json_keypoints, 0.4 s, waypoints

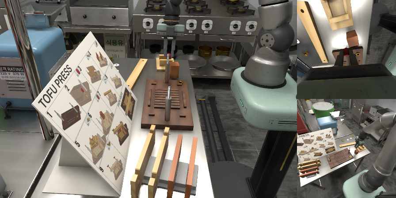R 404 -115 112, 3 26 -96, -100 8 -1, 18. Camera 443 861 522, 4 -83 -55, -100 -5 1
{"arm": {"points": [401.2, -146.7, 227.6, 423.4, -116.9, 111.9, 385.4, -113.9, 111.7]}}

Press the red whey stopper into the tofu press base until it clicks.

{"arm": {"points": [357.9, -129.4, 197.8, 374.7, -66.3, 96.6, 353.8, -64.2, 96.6]}}
